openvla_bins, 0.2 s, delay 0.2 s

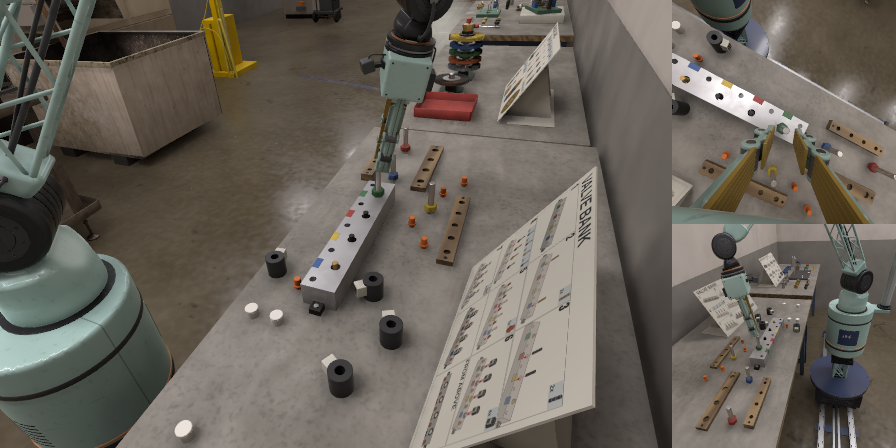R 107 -154 917, -12 72 68, 5 -68 73, 38. Base. Camera 582, -7 -81 -59

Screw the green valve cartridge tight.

125 129 131 120 122 112 55 128 128 128
